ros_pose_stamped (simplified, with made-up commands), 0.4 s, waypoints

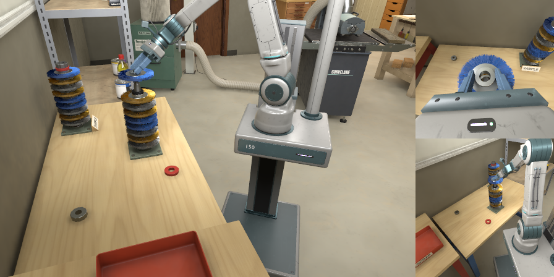R 122 -542 373, 54 -54 -64, -71 -71 0, 47. Base. Camera 1102 27 730, -82 -23 -52, -28 96 1
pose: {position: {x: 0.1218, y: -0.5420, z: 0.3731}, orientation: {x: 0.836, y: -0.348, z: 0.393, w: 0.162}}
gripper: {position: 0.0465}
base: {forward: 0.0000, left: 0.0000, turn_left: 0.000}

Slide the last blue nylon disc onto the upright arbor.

pose: {position: {x: 0.1232, y: -0.5429, z: 0.3622}, orientation: {x: 0.836, y: -0.347, z: 0.394, w: 0.162}}
gripper: {position: 0.0365}
base: {forward: 0.0001, left: 0.0000, turn_left: 0.000}
